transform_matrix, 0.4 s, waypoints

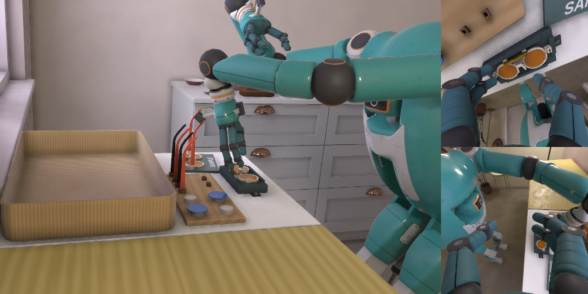R 401 -150 333, -24 87 -44, 97 24 -5, 59, tips 0 -39 145, 12 38 146, -12 38 146. L 516 -7 74, -32 6 -95, -46 -88 10, 65, tips 0 41 146, 12 -45 147, -12 -38 146. Base. Camera 857 1116 432, -24 -93 -28, -97 23 7
right matrix: -0.065 0.969 -0.240 0.401 0.437 0.244 0.866 -0.150 0.897 -0.049 -0.439 0.333; gripper: 0.059; thumb: 0.000 -0.039 0.145; index: 0.012 0.038 0.146; middle: -0.012 0.038 0.146
left matrix: 0.826 -0.464 -0.321 0.516 -0.471 -0.880 0.061 -0.007 -0.311 0.101 -0.945 0.074; gripper: 0.065; thumb: 0.000 0.041 0.146; index: 0.012 -0.045 0.147; middle: -0.012 -0.038 0.146
base: 0.000 0.000 0.000

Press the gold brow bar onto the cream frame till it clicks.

right matrix: -0.065 0.969 -0.240 0.401 0.437 0.244 0.866 -0.150 0.897 -0.049 -0.440 0.333; gripper: 0.060; thumb: 0.000 -0.039 0.146; index: 0.012 0.038 0.147; middle: -0.012 0.038 0.147
left matrix: 0.680 -0.697 -0.229 0.518 -0.700 -0.710 0.079 -0.010 -0.217 0.107 -0.970 0.084; gripper: 0.064; thumb: 0.000 0.041 0.145; index: 0.012 -0.040 0.147; middle: -0.012 -0.040 0.146
